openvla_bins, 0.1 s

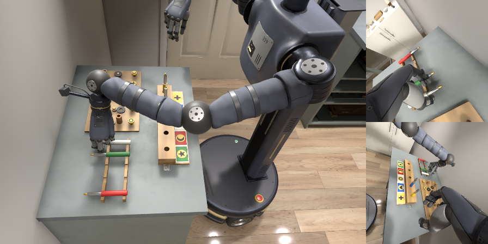R -17 -339 1054, -8 63 77, -52 63 -57, 35, tips 15 22 124, 24 72 125, 6 72 125, -10 40 67, -21 39 60. L -284 59 937, -13 43 90, -5 -91 42, 30, tips 15 -25 124, 24 -69 126, 7 -69 125, -10 -40 66, -22 -39 59. Base. Camera 829, 8 -63 -77

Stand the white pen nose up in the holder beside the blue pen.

128 128 128 128 128 128 95 128 128 128 128 128 128 128 128 128 128 128 128 128 128 128 127 130 133 128 128 128 52 128 128 128 128 128 128 128 128 128 128 128 128 128 128 128 128 128 128
